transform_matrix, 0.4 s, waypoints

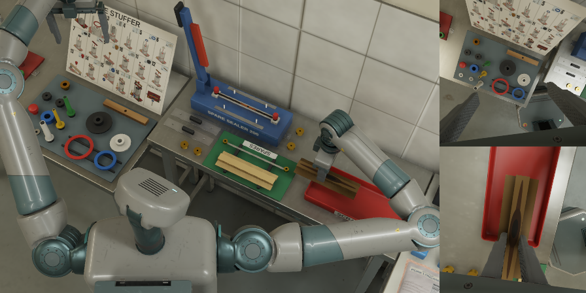R 384 -472 908, 1 0 -100, -87 49 -1, 22. L 681 230 1192, 0 0 -100, 0 -100 0, 128. Base. Camera -488 -181 2447, 53 1 -85, 0 -100 -2
right matrix: -0.489 -0.872 0.011 0.384 -0.872 0.489 0.001 -0.472 -0.006 -0.009 -1.000 0.908; gripper: 0.022
left matrix: 1.000 0.001 -0.003 0.681 0.001 -1.000 0.002 0.230 -0.003 -0.002 -1.000 1.192; gripper: 0.128
base: 0.000 0.000 0.000

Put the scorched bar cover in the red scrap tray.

right matrix: -0.497 -0.867 0.005 0.334 -0.867 0.497 0.001 -0.514 -0.003 -0.004 -1.000 0.898; gripper: 0.018
left matrix: 1.000 0.001 -0.001 0.681 0.001 -1.000 0.002 0.230 -0.001 -0.002 -1.000 1.192
